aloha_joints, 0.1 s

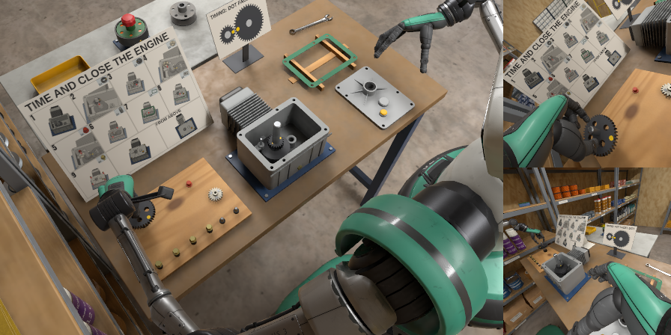R joints 0 38 23 103 93 -95 -4, 370 -306 1128, -30 64 -71, 91 42 0, 96, tips 15 -12 123, 21 106 124, 4 106 125, -13 107 122, -28 104 102. L joints 22 60 -25 83 73 -51 -18, 514 411 999, -1 0 -100, -94 34 0, 19, tips 15 -23 124, 15 -71 125, 6 -44 75, -10 -40 66, -21 -40 59. Torso joints 436. Base. Camera 5 471 1926, 39 -32 -87, -63 -78 0
[0.384, 1.047, -0.432, 1.448, 1.279, -0.899, -0.316, 0.20, 0.015, -0.023, 0.124, 0.015, -0.071, 0.125, 0.006, -0.044, 0.075, -0.010, -0.040, 0.066, -0.021, -0.040, 0.059, 0.006, 0.664, 0.408, 1.800, 1.618, -1.661, -0.071, 1.00, 0.015, -0.012, 0.123, 0.021, 0.106, 0.124, 0.004, 0.106, 0.125, -0.013, 0.107, 0.122, -0.028, 0.104, 0.102, 0.436, 0.000, 0.000, 0.000]

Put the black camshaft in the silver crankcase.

[0.377, 1.029, -0.439, 1.427, 1.272, -0.878, -0.332, 0.20, 0.015, -0.022, 0.125, 0.015, -0.071, 0.125, 0.006, -0.044, 0.075, -0.010, -0.040, 0.065, -0.021, -0.040, 0.059, 0.006, 0.664, 0.408, 1.800, 1.619, -1.661, -0.071, 1.00, 0.015, -0.012, 0.123, 0.021, 0.106, 0.124, 0.004, 0.106, 0.125, -0.013, 0.107, 0.122, -0.028, 0.104, 0.102, 0.436, 0.000, 0.000, 0.000]
